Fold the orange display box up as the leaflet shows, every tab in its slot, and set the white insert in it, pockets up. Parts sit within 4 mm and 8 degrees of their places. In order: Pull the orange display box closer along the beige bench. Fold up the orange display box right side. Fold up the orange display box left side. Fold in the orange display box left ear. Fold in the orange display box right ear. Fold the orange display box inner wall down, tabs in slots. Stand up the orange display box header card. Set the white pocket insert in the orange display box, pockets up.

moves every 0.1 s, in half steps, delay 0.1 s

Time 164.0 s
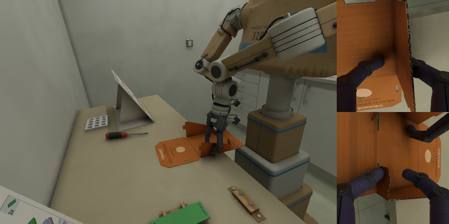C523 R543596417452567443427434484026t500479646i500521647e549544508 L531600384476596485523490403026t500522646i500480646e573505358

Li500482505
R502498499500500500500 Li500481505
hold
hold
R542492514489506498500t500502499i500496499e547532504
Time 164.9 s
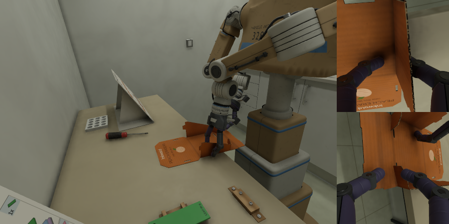C523 R559595424448559438425434499017t500482645i500516645e573554514 L531600384476596485524490403026t500522646i500480646e573505358

R523570515477520502500i500506502e585510526
R492558499483512500500t500494502e536504506 Li500479504
R472528485
R462500481
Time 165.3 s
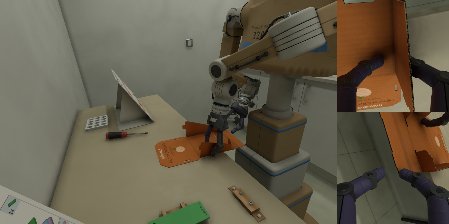C523 R561605426441551437426435517021t500480646i500518646e583556517 L531600384476596485524490403026t500522646i500479646e573505358

R466484480
R479466481
R493452480
R494448482
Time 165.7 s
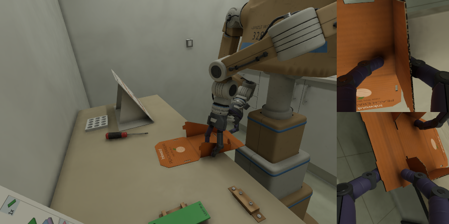C523 R555602422441551437426435517022t500480646i500519647e580556515 L531600384476596485523490403026t500522646i500479646e573505358

R488448484 Li500478505
R477452482e481498484
R468456479
R462466478t500502500
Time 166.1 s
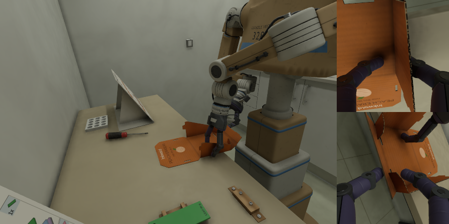C523 R552592418441551437426435517023t500479646i500519647e578556513 L531600384476596485524490403027t500522646i500479646e573505358

R462476481
R492492489
R529506496 Lt500495500i500492504
R554508501500492500500t500501499 L504502499i500502501
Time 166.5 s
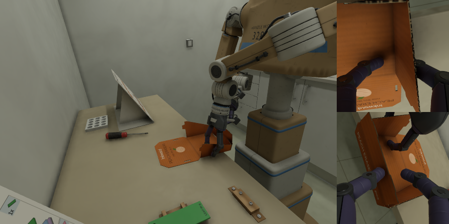C523 R547587414441551437426435517022t500481646i500519647e576556510 L531600384477596485523490403026t500522646i500479646e573505358

R562504500502484499500e508500511 L506488498500498500500t500495500i500504501
R562500500502480496500 L509476491508498501500t500499500i500506500
R564500501502480496500t500499500 L507466485518500504500t500501500i500507499
R562518505500486497500 L506474488515500504500i500507499
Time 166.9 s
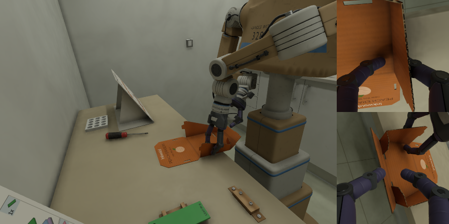C523 R558588414448552432424436509021t500481645i500519647e577556512 L531598384476596487524493403018t500517646i500483647e573503354

R553540509 Li500506500
R530562511 Li500506500
R505568504e495500496 Li500505500
R496546501e490500493 L500498500i500506500
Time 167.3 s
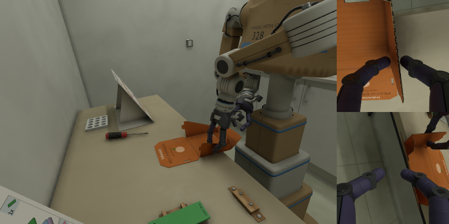C523 R568599416453553429423437504022t500480646i500519647e581556514 L532595382474596493524500403011t500519646i500491647e575502347

Lt500491497i500511495
L502500499t500496500i500503500
L503504500t500496500
R503498500 Lt500497499i500506497
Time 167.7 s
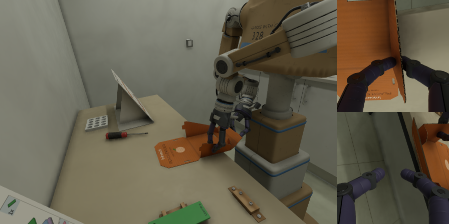C523 R568603416453553429423437504022t500480646i500519647e580556514 L531595382475596493524500403001t500514646i500497646e575502348

L503500500t500488494i500519489
Lt500481490i500528481
hold
L503498500t500481491i500527483
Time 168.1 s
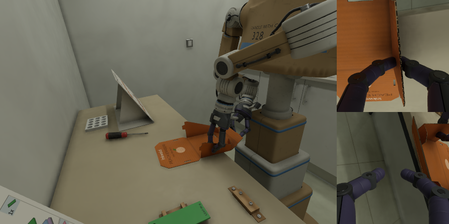C523 R568603416453553429423437504022t500480646i500519647e580556514 L531596382475596493524499403000t500512644i500499645e575502348

hold
Li500526483
L504498499
R501498502
